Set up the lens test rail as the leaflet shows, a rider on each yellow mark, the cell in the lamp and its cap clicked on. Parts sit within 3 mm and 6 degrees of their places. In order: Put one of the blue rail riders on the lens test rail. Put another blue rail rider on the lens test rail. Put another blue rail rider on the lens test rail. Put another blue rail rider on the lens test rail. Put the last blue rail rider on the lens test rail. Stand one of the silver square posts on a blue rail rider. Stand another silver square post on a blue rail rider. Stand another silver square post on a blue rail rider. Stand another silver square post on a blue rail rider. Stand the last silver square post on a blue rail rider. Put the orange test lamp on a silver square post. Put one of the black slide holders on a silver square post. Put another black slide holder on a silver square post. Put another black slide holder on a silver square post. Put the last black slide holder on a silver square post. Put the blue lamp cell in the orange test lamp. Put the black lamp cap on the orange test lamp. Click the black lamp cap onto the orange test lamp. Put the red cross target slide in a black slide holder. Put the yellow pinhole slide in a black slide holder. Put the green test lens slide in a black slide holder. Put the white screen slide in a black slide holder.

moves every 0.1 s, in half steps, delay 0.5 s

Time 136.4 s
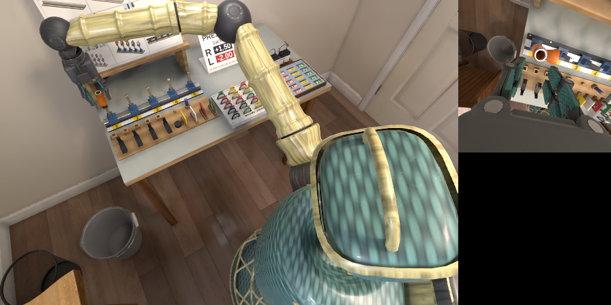C559 R384657403498600499587502549038e503604426

R520542456
R510526475
R505512488
R501504496500500500500
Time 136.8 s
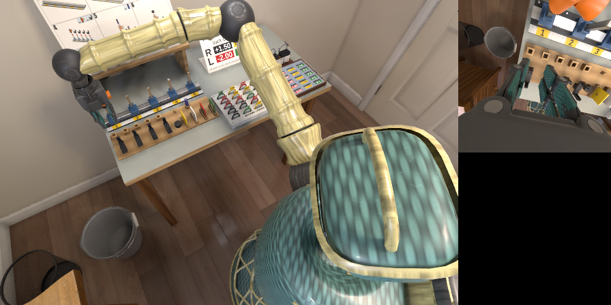C559 R391669386499600500587501549030e505604427

hold
hold
hold
R500512500
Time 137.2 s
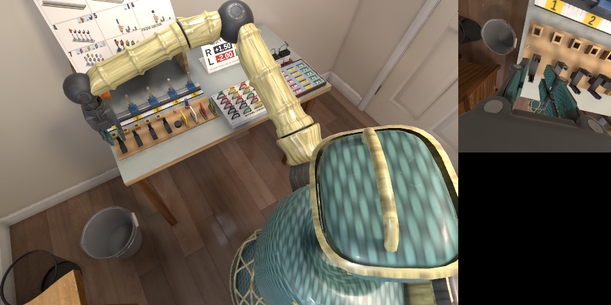C559 R396679376499600500587501549030e504605427

R500524500
R500534500
R500540498
R500544498
R500540500
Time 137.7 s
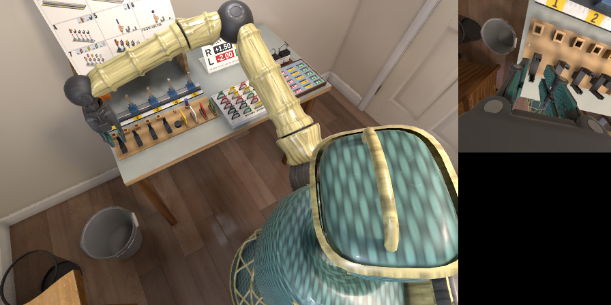C559 R396679376499600500587501549030e504605427

R502528500
R500512500
R500502498
hold
